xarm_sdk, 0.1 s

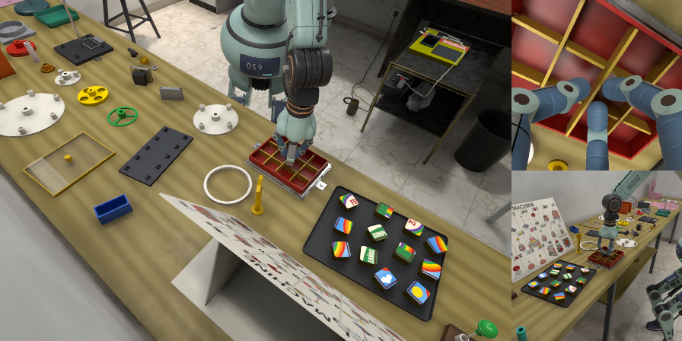R 504 120 41, 0 -1 -100, 56 83 -1, 13, tips 0 -15 147, 12 7 146, -12 8 146. Base. Camera 1027 61 609, -63 -3 -78, -10 99 4
arm.set_servo_cartesian([503.9, 119.9, 41.1, -179.6, 0.1, 146.2])
arm.set_gripper_position(75)
arm.move_thumb(0.0, -14.8, 146.8)
arm.move_index(12.1, 7.2, 146.5)
arm.move_middle(-11.7, 7.6, 146.2)
base.move(0.0, 0.0, 0.0)

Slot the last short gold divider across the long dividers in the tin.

arm.set_servo_cartesian([501.9, 117.4, 48.1, -179.9, 0.2, 146.6])
arm.set_gripper_position(80)
arm.move_thumb(0.0, -14.9, 146.8)
arm.move_index(12.5, 7.0, 146.5)
arm.move_middle(-12.9, 7.4, 146.1)
